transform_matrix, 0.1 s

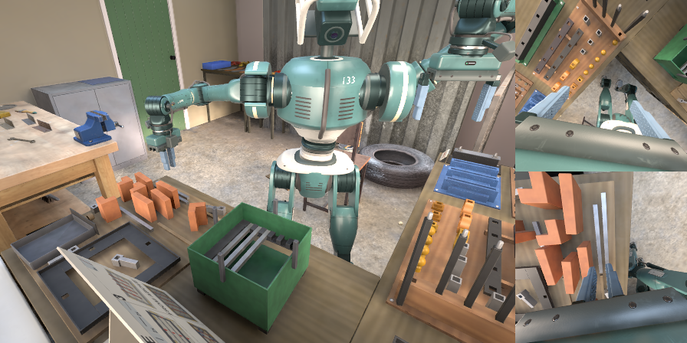R 171 -513 144, 0 1 -100, -94 35 0, 17. L 339 241 395, 0 0 -100, 0 -100 0, 110. Base. Camera 972 -78 574, -87 -14 -48, -14 99 -2
right matrix: -0.352 -0.936 0.004 0.171 -0.936 0.352 0.015 -0.513 -0.015 0.002 -1.000 0.144; gripper: 0.017
left matrix: 1.000 0.000 0.000 0.339 0.000 -1.000 -0.001 0.241 0.000 0.001 -1.000 0.395; gripper: 0.110
base: 0.000 0.000 0.000

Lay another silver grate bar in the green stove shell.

right matrix: -0.470 -0.882 -0.001 0.144 -0.882 0.470 0.000 -0.538 0.001 0.001 -1.000 0.121
left matrix: 1.000 0.000 0.000 0.340 0.000 -1.000 0.000 0.241 0.000 0.000 -1.000 0.395
